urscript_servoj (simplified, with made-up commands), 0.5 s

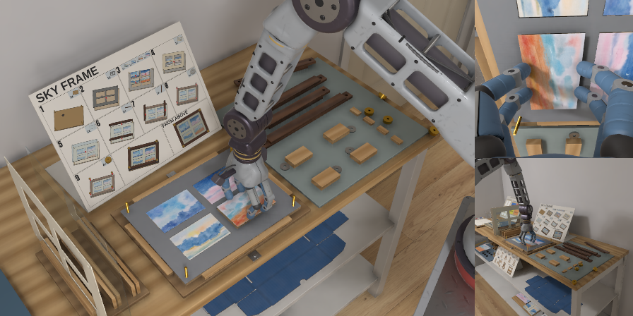R joints 6 57 105 0 18 14, 713 -51 844, 0 0 -100, 94 -34 0, 55, tips 18 -36 146, 18 36 147, -18 36 147, -18 -38 146. Torso joints 560. Base. Camera 273 751 1919, 35 -60 -72, -86 -50 0
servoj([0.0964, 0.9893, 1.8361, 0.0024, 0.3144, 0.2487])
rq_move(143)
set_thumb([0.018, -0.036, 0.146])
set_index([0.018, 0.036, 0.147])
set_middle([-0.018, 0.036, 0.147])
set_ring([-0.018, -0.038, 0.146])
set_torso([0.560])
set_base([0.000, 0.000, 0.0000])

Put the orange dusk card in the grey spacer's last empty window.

servoj([0.1004, 1.0070, 1.8237, 0.0029, 0.3091, 0.2529])
rq_move(173)
set_thumb([0.018, -0.031, 0.145])
set_index([0.018, 0.026, 0.145])
set_middle([-0.018, 0.026, 0.145])
set_ring([-0.018, -0.027, 0.145])
set_base([0.000, 0.000, -0.0002])
